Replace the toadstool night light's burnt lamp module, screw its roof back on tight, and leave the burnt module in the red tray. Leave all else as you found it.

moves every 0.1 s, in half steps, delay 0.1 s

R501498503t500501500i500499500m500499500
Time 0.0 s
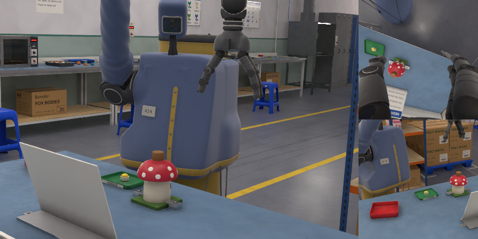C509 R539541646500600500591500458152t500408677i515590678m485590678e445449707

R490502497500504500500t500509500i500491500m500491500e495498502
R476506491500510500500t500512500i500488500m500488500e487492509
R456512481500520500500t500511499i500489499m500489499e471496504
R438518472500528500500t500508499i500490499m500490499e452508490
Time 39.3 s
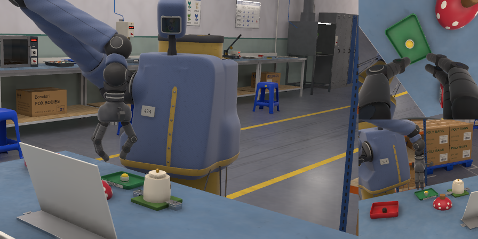C509 R451601671499600500407499465037t500469676i515529678m485529678e365467719

R531512486e517512473
R516508494
R507504499
R504502500
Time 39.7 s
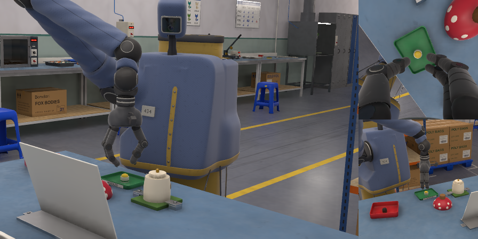C509 R458604667499600500406499465037t500469676i515529678m485529678e371468712

hold
hold
hold
R504514500
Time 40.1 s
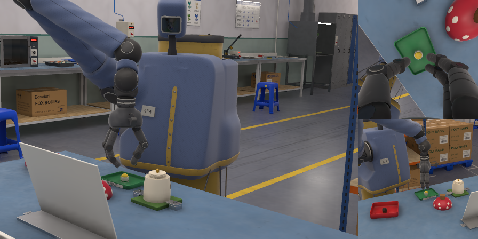C509 R458604667500600500406500465037t500469676i515529678m485529678e371468712

R507530499
R507544499
R504546500
R502538501
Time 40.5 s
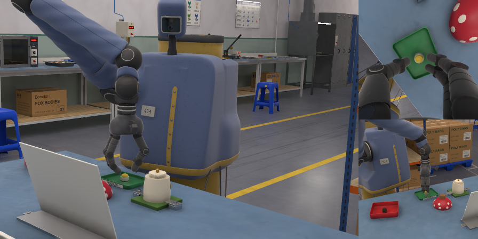C509 R459611667500600500407500464037t500469676i515529678m485529678e372472707

R501524503t500503500i500496500m500496500
R501512503t500511500i500488500m500489500
R502504501i500488500m500489500
Rt500511500i500490500m500490500
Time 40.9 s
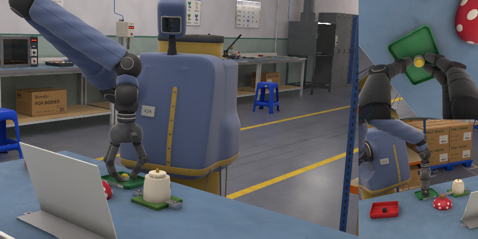C509 R459617667500600500406500465024t500476676i515522678m485523678e372476704

Rt500506498i500495498m500495498
Rt500517492i500487494m500487494
Rt500528485i500478490m500478490
R502496501t500529485i500477490m500477490
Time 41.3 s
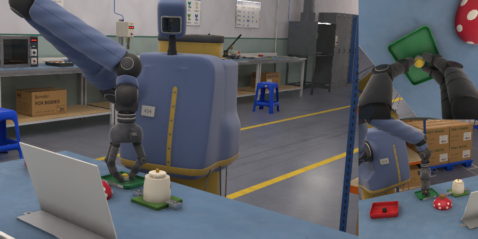C509 R459617667500600500406500465015t500480676i515518678m485519677e372476704

R504484502t500529485i500475489m500476490e499490511
R504468500500498500500e499480520
R507442495500494500500e500470527
R512424484500490500500e508462530
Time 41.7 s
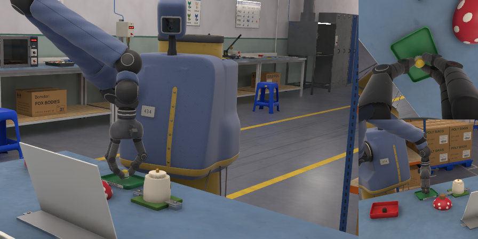C509 R459612666500600500407500464014t500481675i515518677m485518677e372474706

R524420463500486500500e524462520
R536426444502482501500e540468504
R545440429502482501500e553476486
R551454420500482500500e562484477
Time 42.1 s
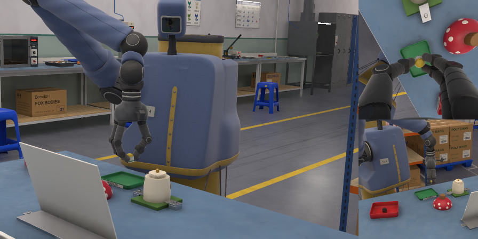C509 R465596657500600500412500453014t500481675i515518677m485518677e377465710

R553464417500482500500
R552468414500482500500
R552470414497482501500
R554472415497482501500
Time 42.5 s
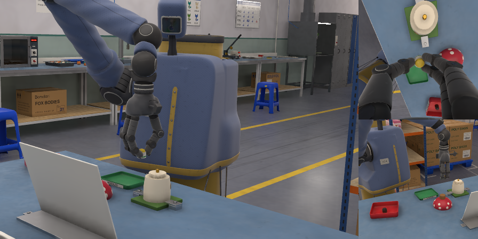C509 R475589639500600501419501442014t500481675i515518677m485518677e392463704

R551480420498484499500
R545490429498486499500
R531506448
R521516470497496501500
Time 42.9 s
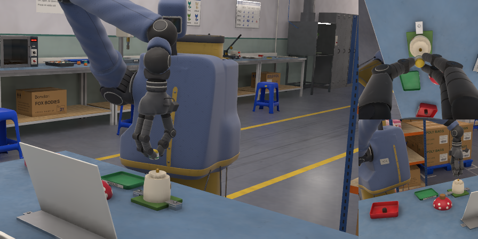C509 R485586623500600501426501433014t500481675i515518677m485518677e407463697

R511516487
R505510498
R502504501
hold
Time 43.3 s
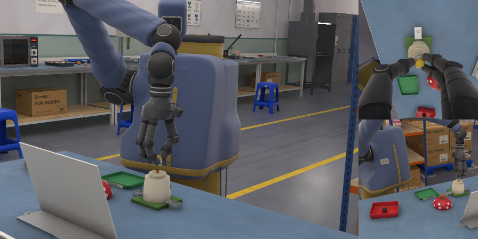C509 R487589620500600500426500432014t500481675i515518677m485518677e411465694

hold
hold
R503504504
R503510504
R504514502
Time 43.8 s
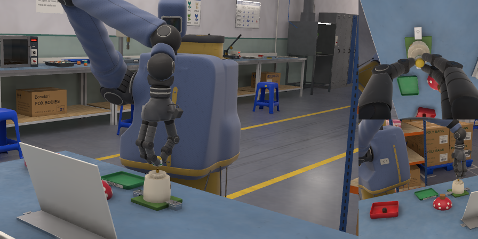C509 R487590620500600500426500433014t500481675i515518677m485518677e411466694

R502516501
R501516503
R501516503
R502518501
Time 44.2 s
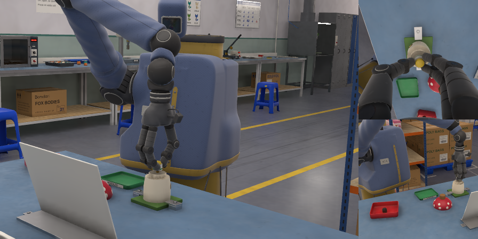C509 R487593620500600500426500432014t500481675i515518677m485518677e410467692

R501520503
R501524503
R501528503t500527487m500475489
R500526500t500529486m500476490
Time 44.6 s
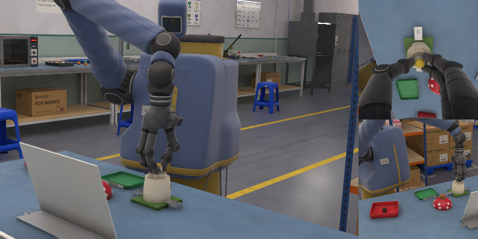C509 R487595620500600499426499433014t500481675i515518677m485518677e410469691

R500528500
R502530501
R502528501
R499520502
R499510502t500528486i500477491m500478491
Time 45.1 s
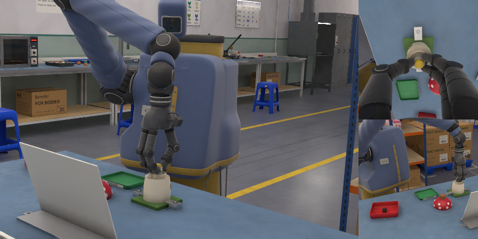C509 R487596620500600499426499433014t500481675i515517677m485518676e410469691

R501500503
R501492503t500527488i500479492m500479492
R501492503
Rt500525488i500480492m500480492
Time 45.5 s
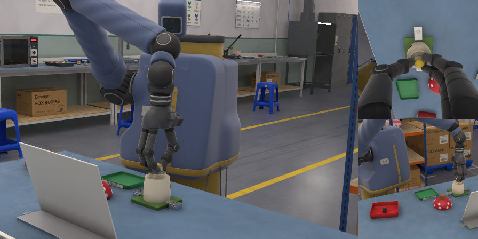C509 R487595620500600500426499433014t500481675i515517677m485518677e410469691

Rt500524489i500481493m500482493
Rt500522490i500483493m500483493
Rt500516493i500487495m500487495
Rt500506498i500495498m500495498
R502496501t500499500i500501500m500501500
Rt500498500i500502500m500502500
R501494503t500497500i500503500m500503500
R501480503t500497500i500504500m500504500
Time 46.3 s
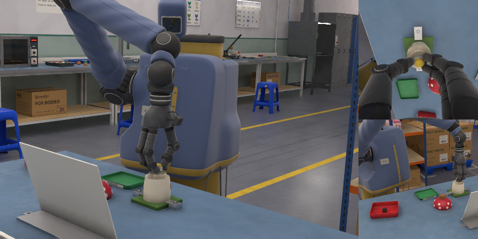C509 R487595620500600500426500433019t500478676i515519678m485520678e410468691

R499464502t500489500i500513500m500512500
R492452503500502500500i500513500e499476521
R477450507i500508500
R443464513500504500500
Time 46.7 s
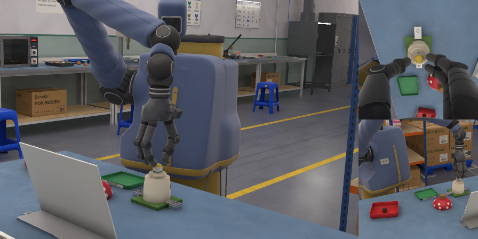C509 R487590620500600500426500433034t500471676i515528678m485527678e410465695

R413484520500508500500
R394500522500510500500
R389508522502510501500
R391514523502510501500
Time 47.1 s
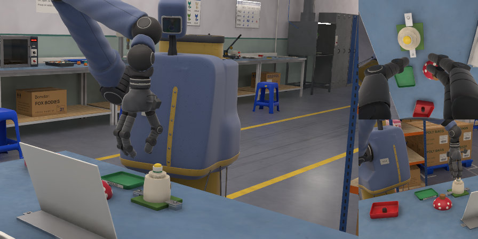C509 R469584624500600499423500437044t500466676i515533678m485533678e397462702

R396516523500510500500
R406520521499510502500e436508531
R419524517501508503500e451508523
R448524511
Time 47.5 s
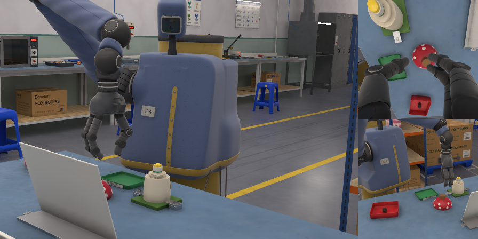C509 R447588628501600499418500443044t500466676i515533678m485533678e380464710

R472522507501502503500
R491512505499502502500
R499504502
hold
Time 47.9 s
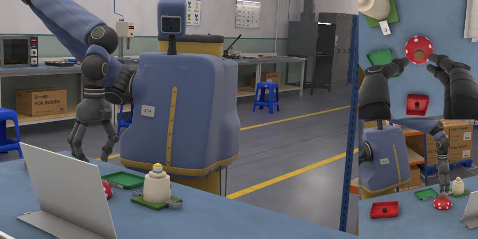C509 R439593630500600500417500444044t500466676i515533678m485533678e375465712

R502498501
hold
hold
R502514501
R502532501t500503500i500498500m500498500
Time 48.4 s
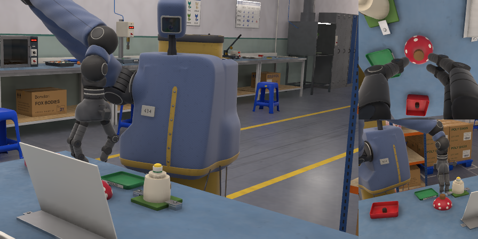C509 R438593630500600500417500445044t500466676i515533678m485533678e375465712

R502546501t500499500i500500501m500501500
R502548501t500504499i500496499m500496499
R504538502t500502501i500497500m500497500
R504524502t500510501i500489500m500489501
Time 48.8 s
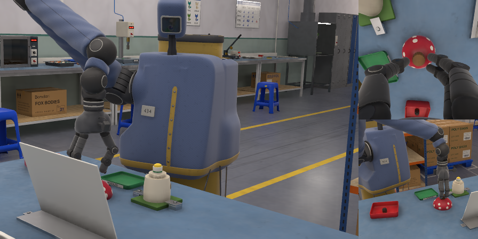C509 R438603630500600500417500445040t500468676i515531678m485531677e373470708

R504508502t500510501i500489501m500490501
Rt500505499i500496499m500497499
Rt500516493i500487495m500488495
Rt500527487i500478491m500481492
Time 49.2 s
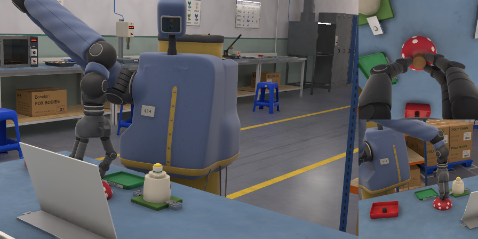C509 R438605630500600500417500445025t500475677i515524678m485523678e373472707

R502496501t500530485i500475489m500478491
R502484501t500528487i500475490m500480492
R504466502t500522491i500480493m500484495
R509440500500498500500t500520492i500481493m500486495
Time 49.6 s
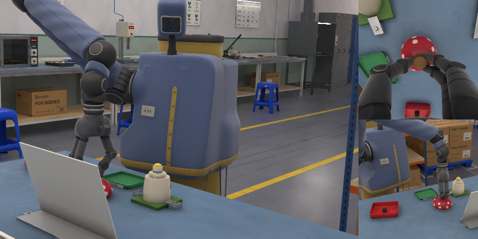C509 R438604630500600500417500445021t500478675i515523678m485521677e373472707

R514420498500496500500e521460526
R529408496500494500500t500523490i500478492m500483494e535454524
R546408493500494500500t500527488i500476491m500481493
R563420488502492501500t500529486i500474489m500478491
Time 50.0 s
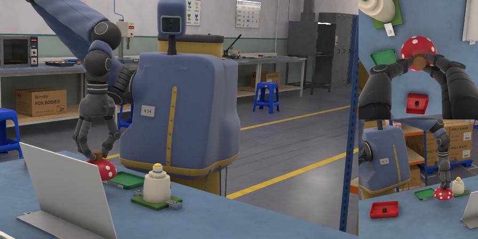C509 R442587629500600499419500442021t500478675i515523678m485521677e377463712

R578434484502492501500
R594450481500492500500m500479492
R598464480500492500500
R600474481500492500500
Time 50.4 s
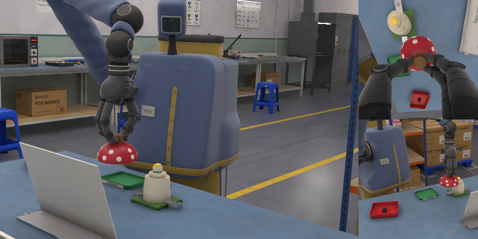C509 R459574625500600500422500437021t500478675i515523678m485521677e390457711

R603480480500492500500
R600490481500494500500
R587504484500496500500
R563522488
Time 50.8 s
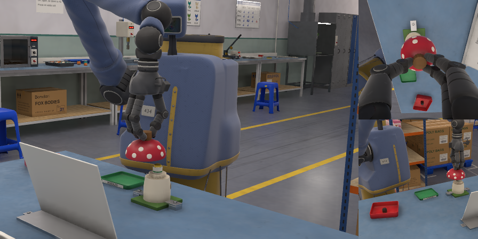C509 R480571621499600501425500434021t500478675i515523678m485521677e406456704

R538536494498498499500
R516536499
R504526500
R502512501
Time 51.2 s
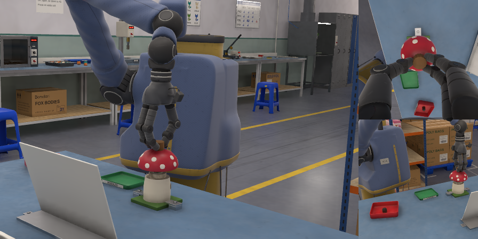C509 R487579620499600500426500433021t500478675i515523678m485521677e412460698

hold
hold
hold
R499504502
R497512501
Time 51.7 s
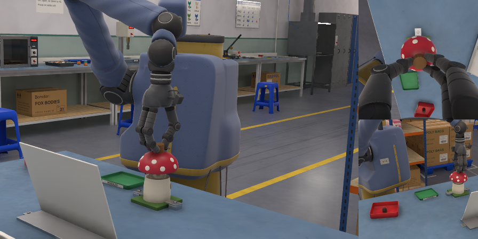C509 R487580620500600500426500433021t500478675i515523678m485521677e412461698

R498514499
R502514501
R504512502
R504508502500502500500
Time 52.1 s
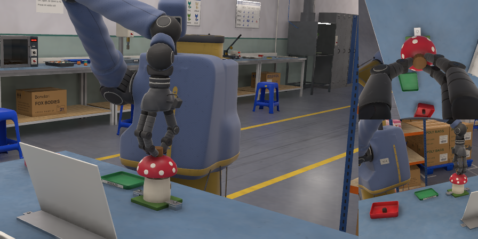C509 R486582620500600500426500433021t500478675i515523678m485521677e411462696

R500506500500512500500
R501504498500524500500e496510494
R501504498500544500500
R501504498500562500500
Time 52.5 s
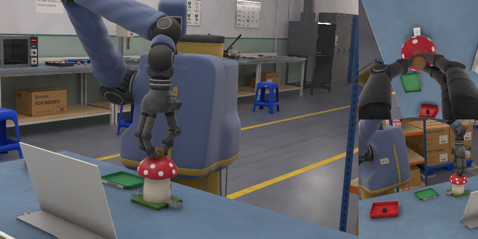C509 R487584620500600500421500439021t500477675i515522677m485520676e410463696

R502504496500582500500
R504504497500596500500t500529487m500482493
R502504496500602500500t500527488i500476491m500483494
R502504496501604498500t500526489i500477492m500484495
